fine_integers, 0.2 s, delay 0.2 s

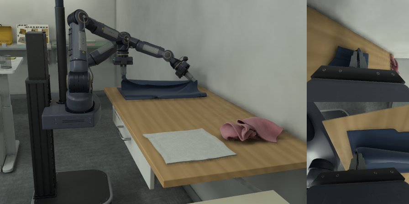R 324 44 956, 0 -19 -98, 100 2 0, 3. L 747 -29 940, 60 -52 -61, 6 -73 68, 5. Base. Camera 80 -1833 1354, 22 93 -28, 98 -22 3
32393,4439,95600,21015,21351,-2070,340,74679,-2863,94034,23034,3750,7430,466,0,0,0

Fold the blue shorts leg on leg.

32804,903,99923,21052,21378,-1908,359,74867,-4942,96426,23822,3579,7737,448,3,26,1
